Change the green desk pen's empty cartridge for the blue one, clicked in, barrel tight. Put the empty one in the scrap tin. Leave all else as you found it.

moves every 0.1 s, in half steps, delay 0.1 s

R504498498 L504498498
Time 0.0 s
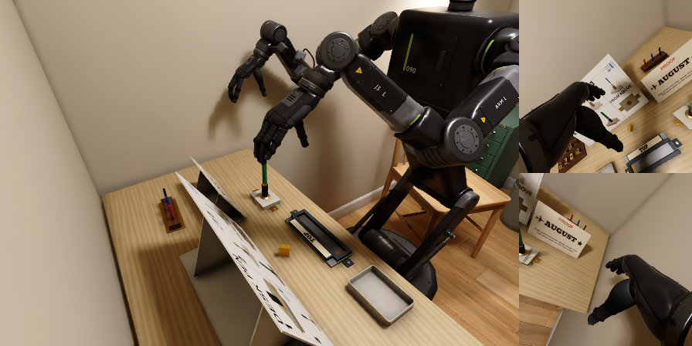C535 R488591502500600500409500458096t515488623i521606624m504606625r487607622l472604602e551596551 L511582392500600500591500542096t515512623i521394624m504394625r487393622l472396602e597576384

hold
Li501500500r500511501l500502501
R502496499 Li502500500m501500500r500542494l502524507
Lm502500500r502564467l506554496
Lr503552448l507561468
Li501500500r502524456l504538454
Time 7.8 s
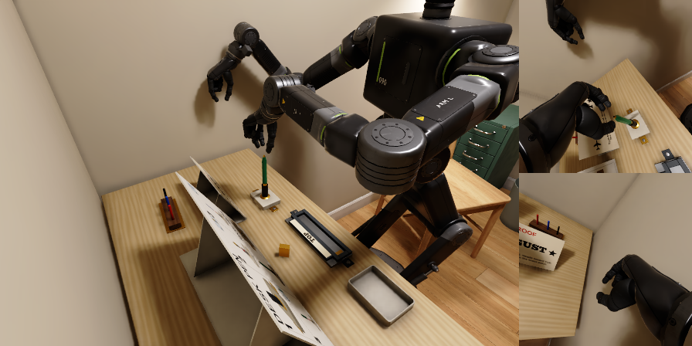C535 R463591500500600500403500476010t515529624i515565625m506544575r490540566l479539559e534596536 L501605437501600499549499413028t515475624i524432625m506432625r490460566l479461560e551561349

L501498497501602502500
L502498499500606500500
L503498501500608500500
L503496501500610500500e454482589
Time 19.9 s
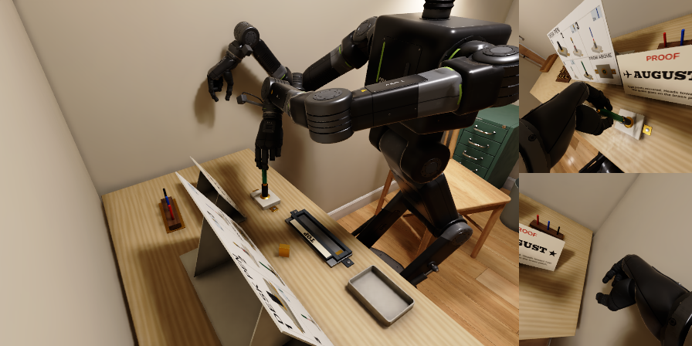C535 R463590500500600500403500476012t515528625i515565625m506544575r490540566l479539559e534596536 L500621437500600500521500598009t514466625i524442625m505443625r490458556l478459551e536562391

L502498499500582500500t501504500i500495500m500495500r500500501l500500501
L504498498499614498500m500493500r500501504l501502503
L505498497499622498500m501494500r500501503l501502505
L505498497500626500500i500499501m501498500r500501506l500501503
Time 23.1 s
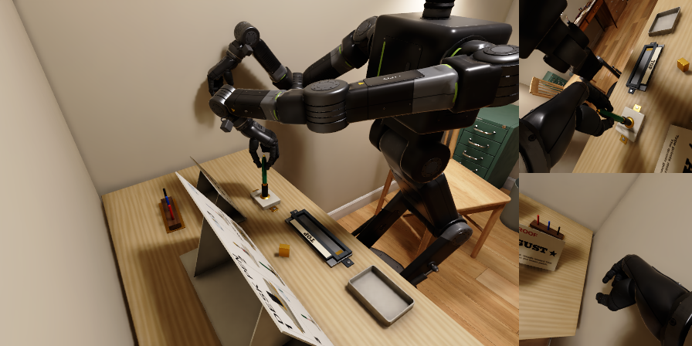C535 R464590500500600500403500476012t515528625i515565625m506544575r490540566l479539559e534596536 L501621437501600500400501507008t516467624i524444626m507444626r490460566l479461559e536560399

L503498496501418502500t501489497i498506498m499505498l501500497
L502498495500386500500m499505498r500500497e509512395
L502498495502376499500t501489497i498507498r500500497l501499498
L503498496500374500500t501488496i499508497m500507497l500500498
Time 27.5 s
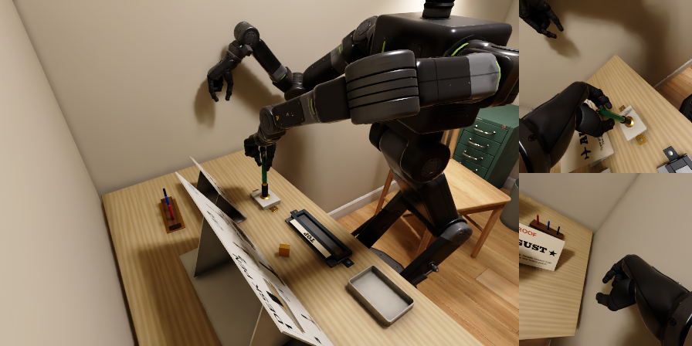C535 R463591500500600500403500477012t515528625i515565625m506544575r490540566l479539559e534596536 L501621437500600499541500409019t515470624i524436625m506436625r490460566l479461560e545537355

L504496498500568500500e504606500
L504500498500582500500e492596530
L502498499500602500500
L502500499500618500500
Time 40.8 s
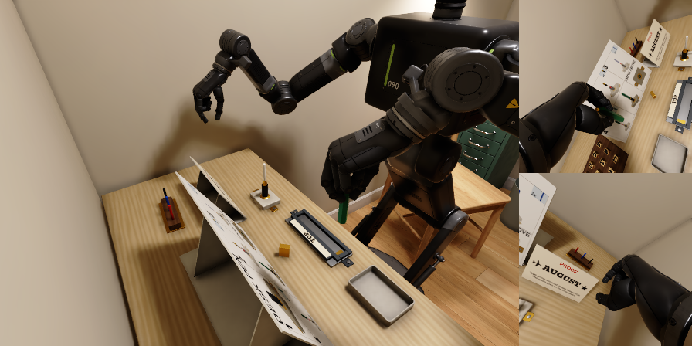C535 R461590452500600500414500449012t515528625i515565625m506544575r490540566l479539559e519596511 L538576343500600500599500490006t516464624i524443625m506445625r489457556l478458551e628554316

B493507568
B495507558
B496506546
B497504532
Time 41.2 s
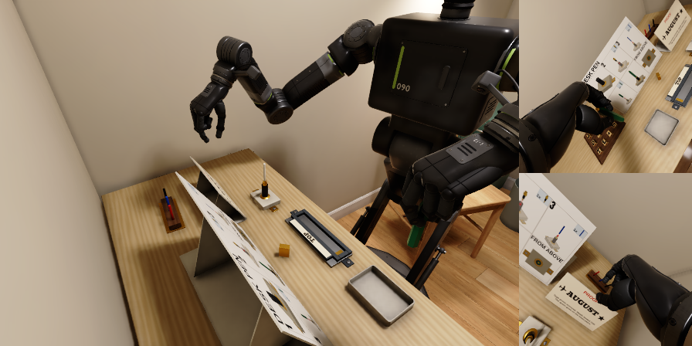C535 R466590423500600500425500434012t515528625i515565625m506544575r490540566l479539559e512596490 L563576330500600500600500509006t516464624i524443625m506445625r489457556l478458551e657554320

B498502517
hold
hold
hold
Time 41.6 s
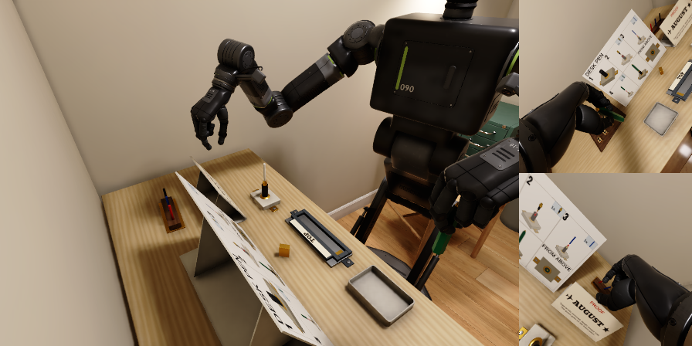C535 R468590416500600500428500431012t515528625i515565625m506544575r490540566l479539559e511596483 L569576327500600500599500513006t516464624i524443625m506445625r489457556l478458551e666554323

hold
hold
R506498504
R523506515500496500500
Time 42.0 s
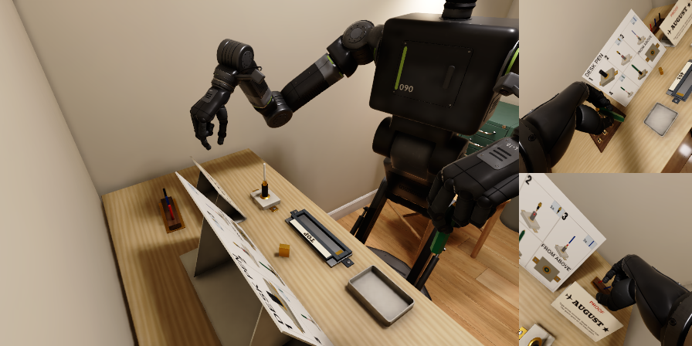C535 R468590417500600500428500431012t515528625i515565625m506544575r490540566l479539559e511596483 L569576327500600500599500513006t516464624i524443625m506445625r489457556l478458551e666554323

R543516528500490500500
R563526543500486500500e525524566
R575532550500484500500e529520586
R583534556500482500500
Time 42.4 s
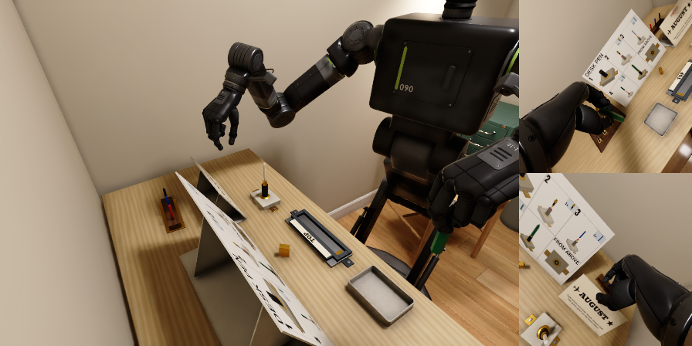C535 R477594422500600500432500426012t515528625i515565625m506544575r490540566l479539559e514599490 L569576327500600500599500513006t516464624i524443625m506445625r489457556l478458551e666554323

R587536556500480500500
R587542556500480500500
R580550550500480500500
R561564539501482497500
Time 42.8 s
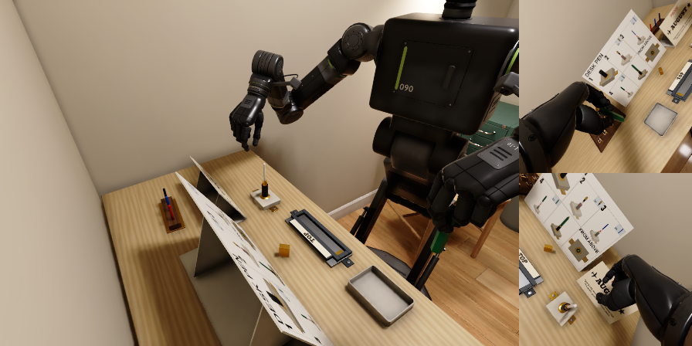C535 R493602433499600500442499418012t515528625i515565625m506544575r490540566l479539559e523604507 L569576327500600500599500513006t516464624i524443625m506445625r489457556l478458551e666554323

R543576528501484497500
R520576515
R507568505500496500500
R501554502e538518510
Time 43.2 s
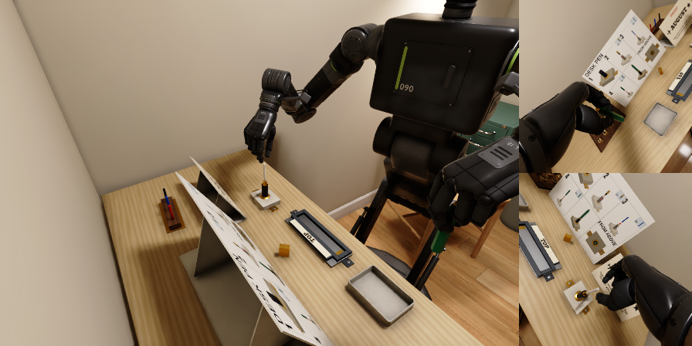C535 R501616438500600500450500414012t515528625i515565625m506544575r490540566l479539559e537609518 L569576328500600500599500513006t516464624i524443625m506445625r489457556l478458551e666554323

R500540500e529514504
R500522500
hold
hold
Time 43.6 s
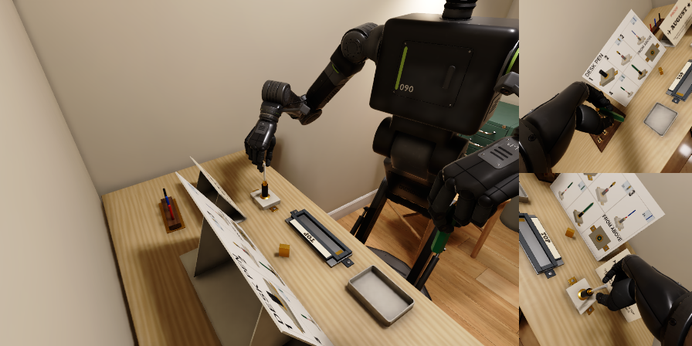C535 R501623437500600500450500413012t515528625i515565625m506544575r490540566l479539559e543612520 L569576328500600500599500513006t516464624i524443625m506445625r489457556l478458551e666554323

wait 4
R498498501
hold
hold
R500500500
hold
Rt500504500i500499501
Ri500497501
R499498498t500506499i500496500 Li497510496m500504497
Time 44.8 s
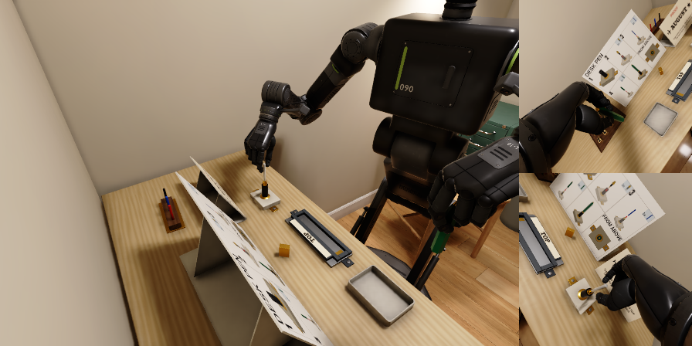C535 R500623437500600500450500413011t515528625i515565625m506544575r490540566l479539559e543612520 L569576328500600500599500513006t516464624i524443625m506445625r489457556l478458551e666554323

Rt500506500i501493500
Rt500505500i501493500
Rt500504500
Rt500505500i501493500
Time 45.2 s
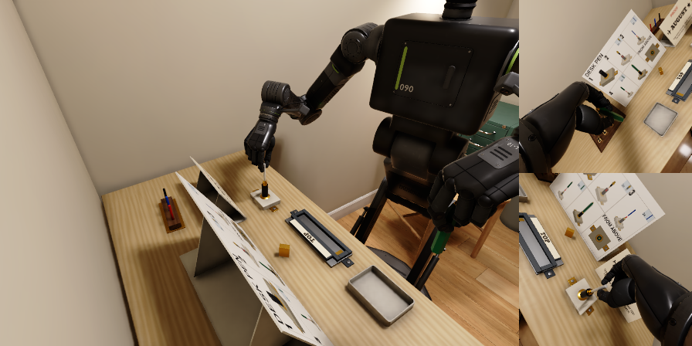C535 R500623437500600500450500413001t515535625i516559626m506544575r490540566l479539559e542612519 L569576328500600500599500513006t516465624i523443625m506445625r489457556l478458551e666554323

Rt500505500i501494500
Rt500503499i500496498m500500499
Rt500507497i501492496m500500498r500501499l500500499
Rt501512495i502488495m500500497r500500497l501500497
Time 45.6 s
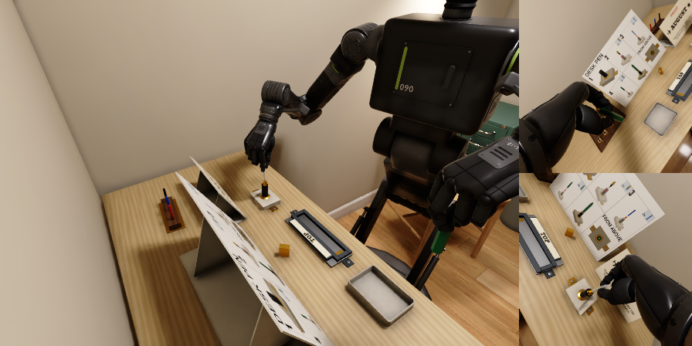C535 R500623437500600500450500413000t515537625i516556627m506544575r490540566l479539559e542612519 L569576328500600500599500513006t516465624i523443625m506445625r489457556l478458551e666554323

Rt501513495i502487495m500500497
Rm500500497r500500497
R498496496i502487495m500500497r500500497l501501498
R497494493m500500497l501500498
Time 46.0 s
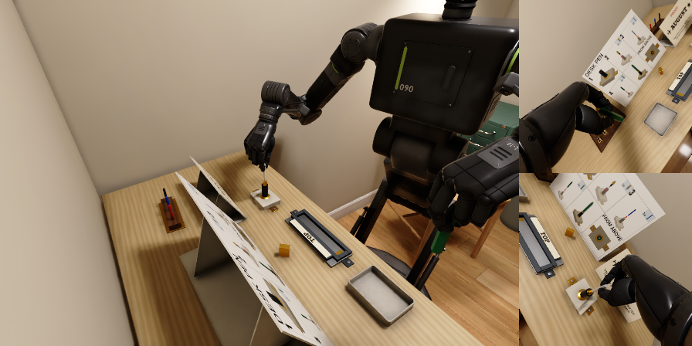C535 R500623437500600500450500413000t515538624i516555626m506544571r490540563l479539556e542612519 L569576328500600500599500513006t516465624i523443625m506445625r489457556l478458551e666554323

R496494491m500500497r500500497l500500498
R494494492m500500497l500500498
R497490499
R503486505t502512496m500500497r500501498l500501498
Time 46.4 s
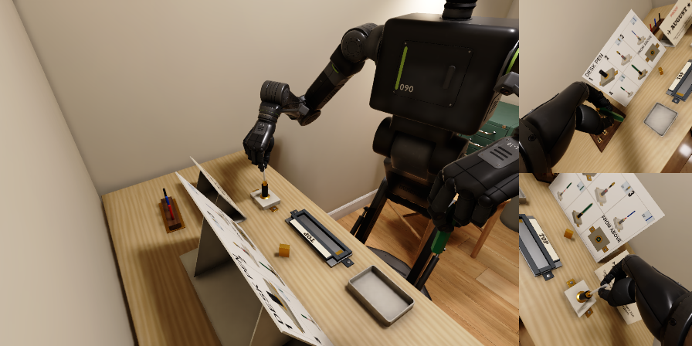C535 R499622436500600500450500413000t514538624i516555626m506544567r490540560l479539554e541612518 L569576328500600500599500513006t516465624i523443625m506445625r489457556l478458551e666554323

R507482510 Lm500503499
R508478507
R512462497m500501498r500501498l500501499
R519452480
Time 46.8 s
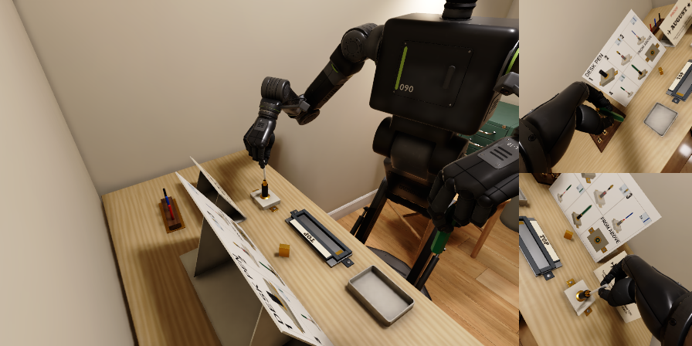C535 R500620437500600500450500413000t514538624i516555626m506544565r490541558l479540552e540611518 L569576328500600500599500513006t516465624i523443625m506445625r489457556l478458551e666554323

R538468450496496500500
R555496426492492502500t503512496m500500499r499502499
R568516411483486502500
R572520410477480502500e543538459
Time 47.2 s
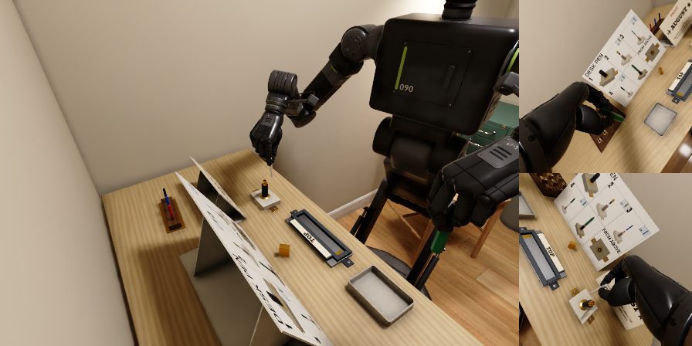C535 R507614429499600497452498412000t515538624i516555626m506545563r490542556l478541551e536612512 L569576328500600500599500513006t516465624i523443625m506445625r489457556l478458551e666554323

R571522412473476504500e553536468
R571524412473476504500
R572524410471476505500
R570522410470476503500
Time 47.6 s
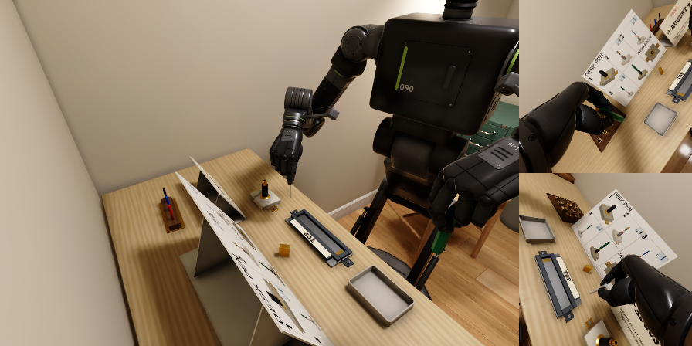C535 R520618410498598482465482408000t515538624i516555626m506545563r490543556l478541551e544618504 L569576327500600500599500513006t516465624i523443625m506445625r489457556l478458551e666554323

R570524410470476503500
R568524411472476502500
R568524411473476504500
R568524411471476505500
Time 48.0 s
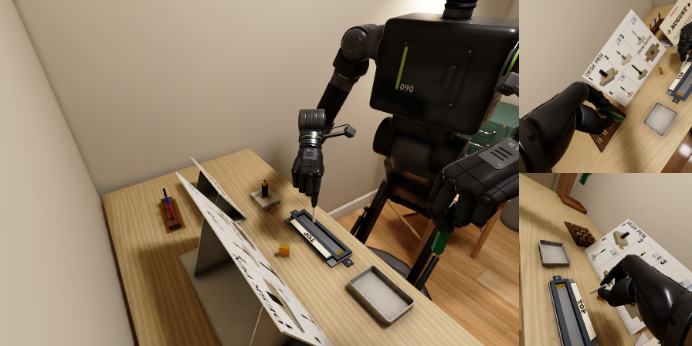C535 R534623392501593464481465408000t515538624i516555626m506545563r490543556l478541551e552623499 L569576327500600500599500513006t516465624i523443625m506445625r489457556l478458551e666554323

R568524411471476505500e526512463
R568524411472476502500
R567524410472476502500
R565524413472478502500
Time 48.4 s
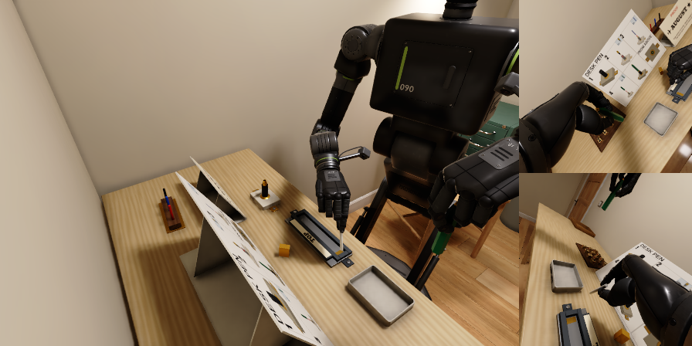C535 R548627373505586448497448414000t515538624i516555626m506545563r490543556l478541551e557625491 L569576327500600500599500513006t516465624i523443625m506445625r489457556l478458551e666554323

R562524417473478504500
R556522424475480503500
R545518438479484502500
R536516451483486502500
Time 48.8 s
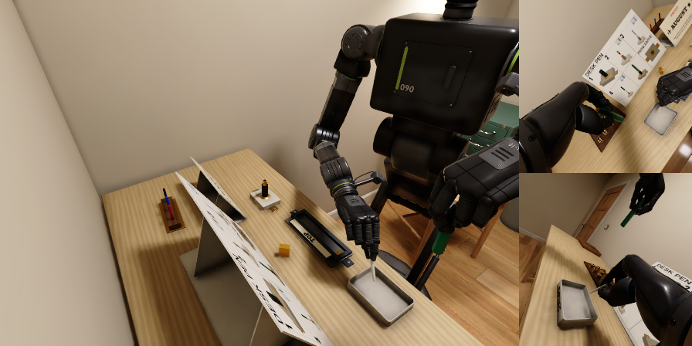C535 R561631356512576436511435425000t515538624i516555626m506545563r490543556l478541551e553624481 L569576327500600500599500513006t516465624i523443625m506445625r489457556l478458551e666554323

R518508473
hold
hold
R499498503
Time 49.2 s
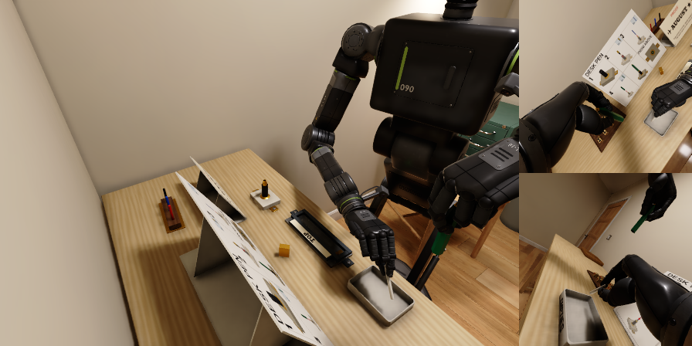C535 R566634349515571431515430431000t515538624i516555626m506545563r490543556l478541551e547622476 L569576327500600500599500513006t516465624i523443625m506445625r489457556l478458551e666554323

hold
R499512503
R499536503
R498552505
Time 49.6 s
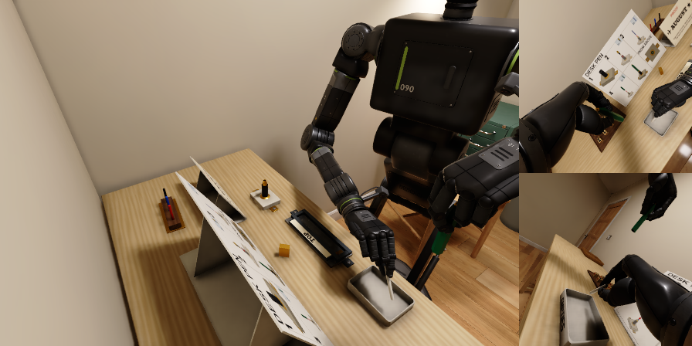C535 R566635349515571431515430431000t515538624i516555626m506545563r490543556l478541551e547622476 L569576327500600500599500513006t516465624i523443625m506445625r489457556l478458551e666554323

R498550505497500499500
R496534506t501506498i501493498
R497516504500500500500t499500500i500499500
R499504503t500499500i500501500
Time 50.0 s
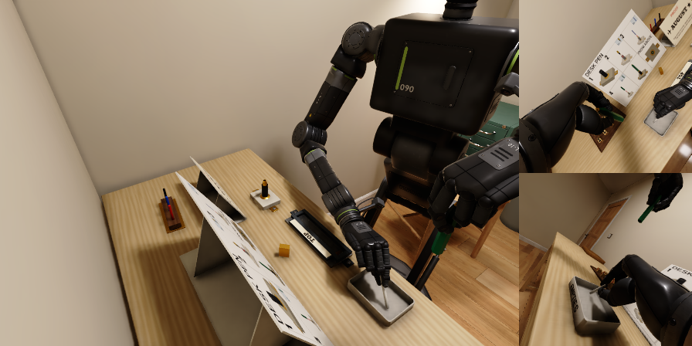C535 R565644350515570431515429431000t515538624i516556626m506545563r490543556l478541551e540619475 L569576327500600500599500513006t516465624i523443625m506445625r489457556l478458551e666554323

R501498502t500498500i500501500
Rt501498500i500502500
Rt501498500i500503500
Rt500492500i499509499m500499504r500499504l500500502
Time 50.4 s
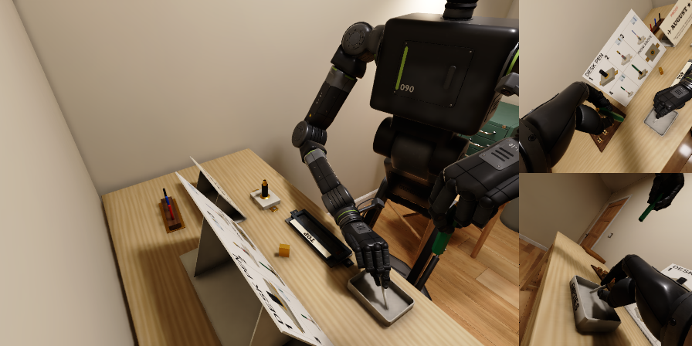C535 R565644350515571431515429431001t515535624i516557626m506545563r490543556l478541551e539619475 L569576327500600500599500513006t516465624i523443625m506445625r489457556l478458551e666554323

Rt500493500l500499503
Ri499506500m500499508r500498507l501498506
Rm500500505r500500504
R498488510m500501504r500501503l500500503
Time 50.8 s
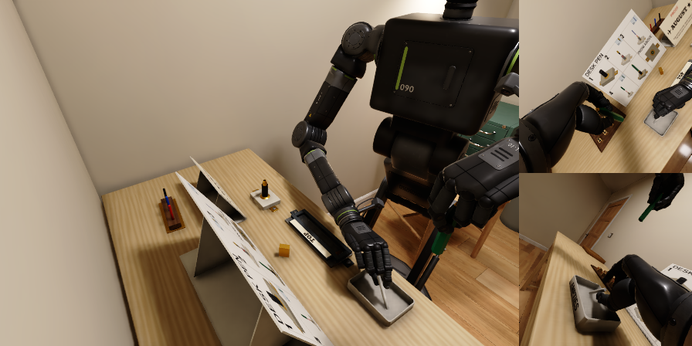C535 R565644350515571431515429431011t515528624i515566625m506543569r490541562l478540556e539619475 L569576327500600500599500513006t516465624i523443625m506445625r489457556l478458551e666554323

R496468524m500500502r500500502l500500502
R494442534m500500502
R493416532m500500502
R495396522502502499500m500500502r500499501l501500501
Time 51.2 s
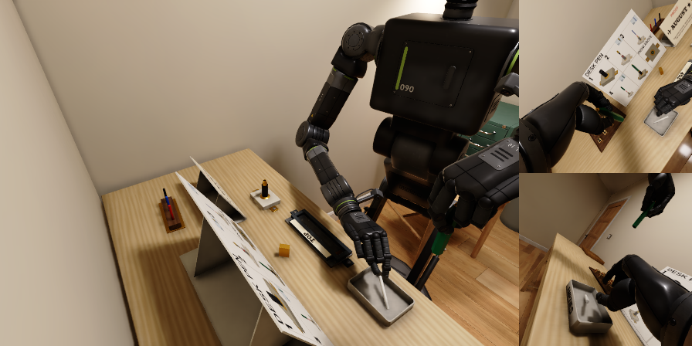C535 R564637354516571431515429431012t515528624i515566626m507544572r490541564l478539558e543621480 L569576327500600500599500513006t516465624i523443625m506445625r489457556l478458551e666554323

R499384512505508497500
R485394514509516496500m500500501r500499501e551514482
R459414529513520494500r500500501e505500496
R432442548513522496500r500500501e476494519
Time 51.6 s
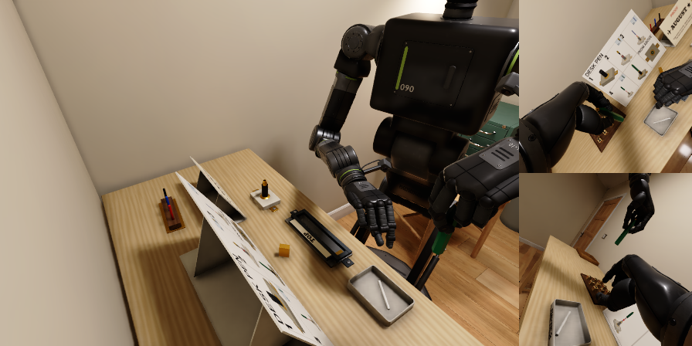C535 R563617357512573433509432427012t515528624i515566626m507544574r490540565l479539559e554624479 L569576327500600500599500513006t516465624i523443625m506445625r489457556l478458551e666554323

R414470562513522496500
R408492567514522493500
R404498569514522493500
R406498568514522493500
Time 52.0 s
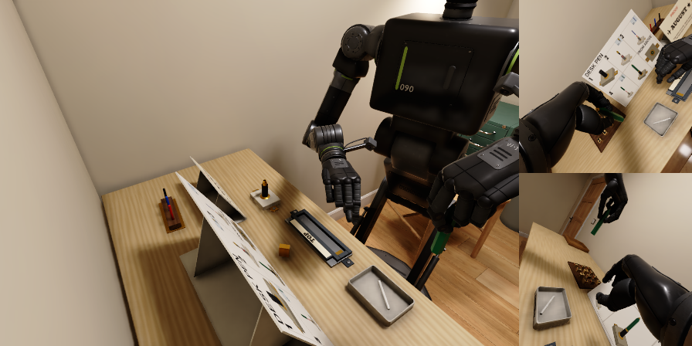C535 R546611369506579439495439421012t515528624i515566626m507544574r490540566l479539559e549623485 L569576327500600500599500513006t516465624i523443625m506445625r489457556l478458551e666554323

R408496567515520495500
R405498570515522495500
R405498570513522496500
R404498569515522495500e474480544
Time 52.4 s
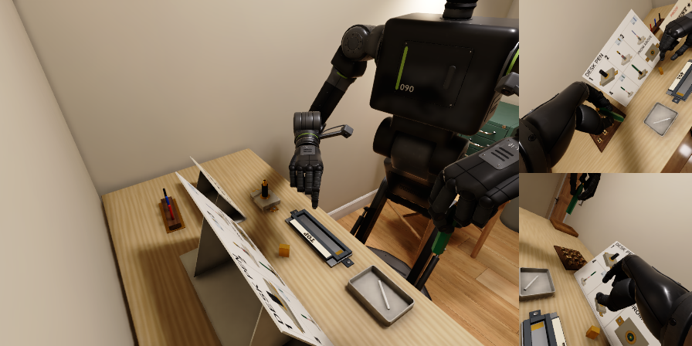C535 R528611382501585447481448417012t515528624i515566626m507544574r490540566l479539559e543620495 L569576327500600500599500513006t516465624i523443625m506445625r489457556l478458551e666554323

R406496568515522495500
R405498566514522493500
R403500565514522493500
R399498558515522495500
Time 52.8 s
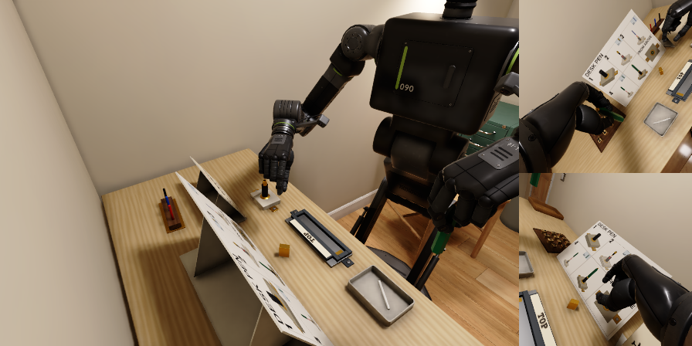C535 R509611396498589455467457416012t515528624i515566626m507544574r490540566l479539559e538615503 L569576327500600500599500513006t516465624i523443625m506445625r489457556l478458551e666554323

R394496547515522495500
R390496538515522495500
R386498531515522495500
R387496528513522496500
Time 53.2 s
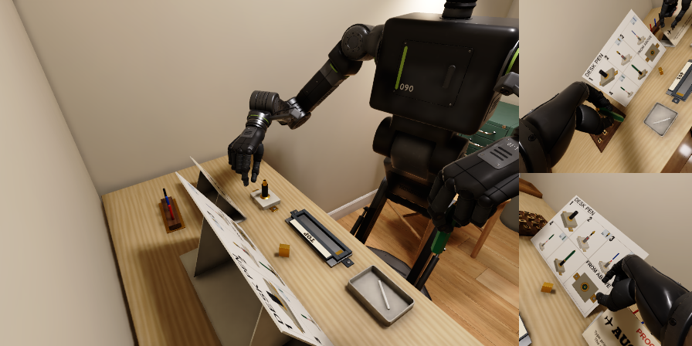C535 R488611405495593465453467418012t515528624i515566626m507544574r490540566l479539559e530609507 L569576328500600500599500513006t516465624i523443625m506445625r489457556l478458551e666554323

R387498528513522496500
R388496530515522495500
R388498530515522495500
R388496530515522495500
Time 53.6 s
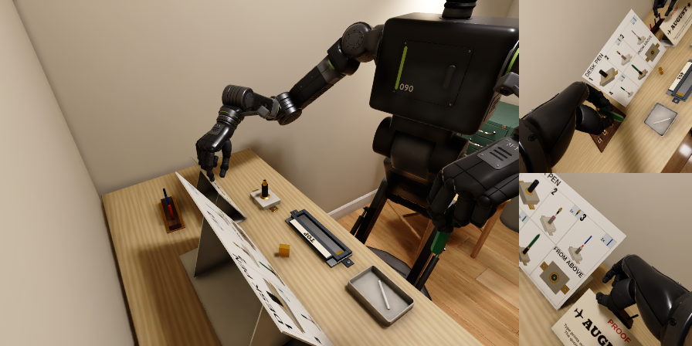C535 R466611411495597475440477423012t515528624i515566626m507544574r490540566l479539559e521603503 L569576327500600500599500513006t516465624i523443625m506445625r489457556l478458551e666554323

R388498530513522496500
R388496530513522496500
R390496529513522496500
R396508528515522495500
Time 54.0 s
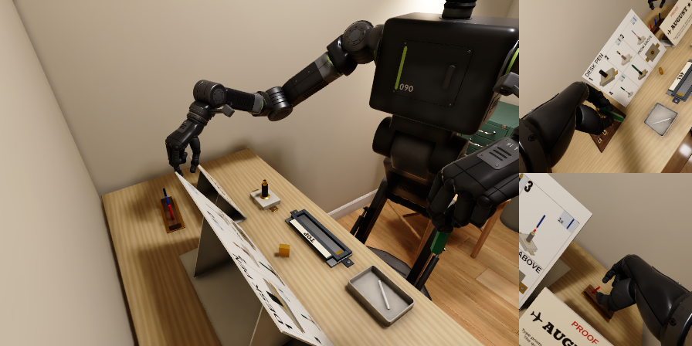C535 R444612417496599485429487431012t515528624i515566626m507544574r490540566l479539559e512596496 L569576327500600500599500513006t516465624i523443625m506445625r489457556l478458551e666554323

R409532524515522495500
R437558517514520497500
R468574507513518498500
R492576502511516499500
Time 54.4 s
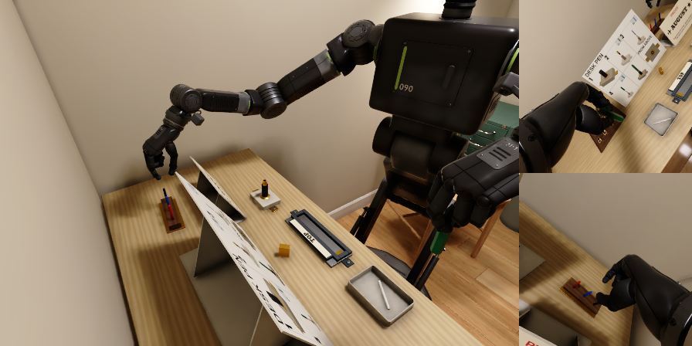C535 R428619421499600495420496441012t515528624i515566626m507544574r490540566l479539559e506589487 L569576327500600500599500513006t516465624i523443625m506445625r489457556l478458551e666554323

R504568498508512498500
R504546500506508499500
R502520499503504501500
Lt500487495m500503499
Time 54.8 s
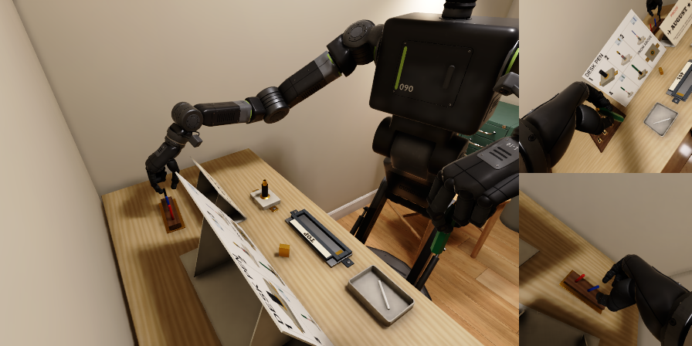C535 R427631421500600500415500447012t515528624i515566626m507544574r490540566l479539559e508592483 L569576327500600500599500513006t516465624i523443625m506445625r489457556l478458551e666554323

hold
R503498501
hold
hold
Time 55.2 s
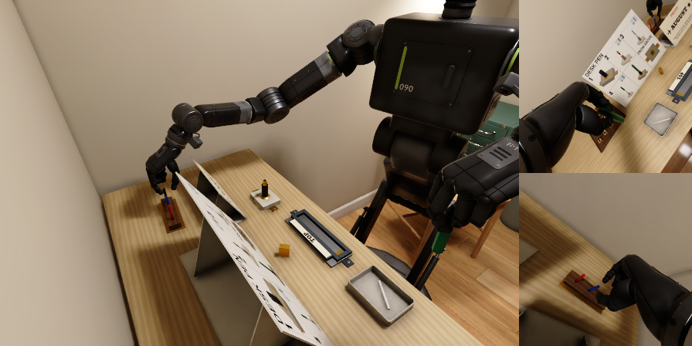C535 R427631421500600500415500447012t515528624i515566626m507544574r490540566l479539559e508592483 L569576327500600500599500513006t514464624i523443625m506444625r489457556l478458551e666554323

hold
hold
Lt503487496
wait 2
R495516498
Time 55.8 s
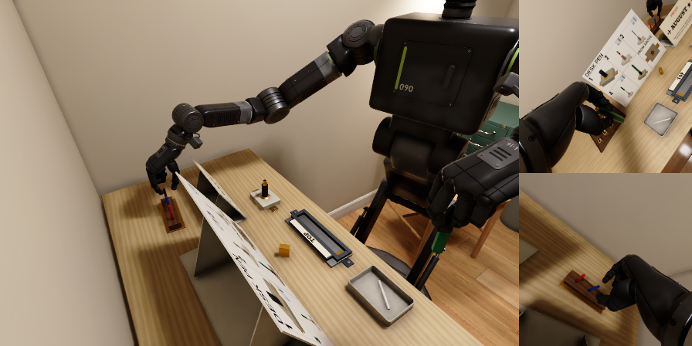C535 R427631421500600500415500447012t515528624i515566626m507544574r490540566l479539559e508592483 L569576327500600500599500513006t515465624i523443625m506444625r489457556l478458551e666554323

R489536496
R489544496
R495534498t500502500i500496500
R500522500i500496499
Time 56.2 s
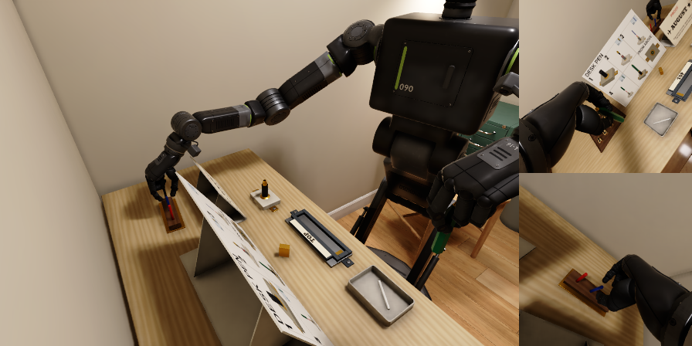C535 R425638421500600500415500447012t515528624i515566626m507544574r490540566l479539559e508592481 L569576327500600500599500513006t515465624i523443625m506444625r489457556l478458551e666554323

R503514501t500507499i501492498m500500499r500500498l500500499
Rt500501500i500499500m500500501r501500500l500499500
R503500501t500503499i500496499m499500500r500500499l500499500
Rt500499501i500502501m500500501r500500501l500500501
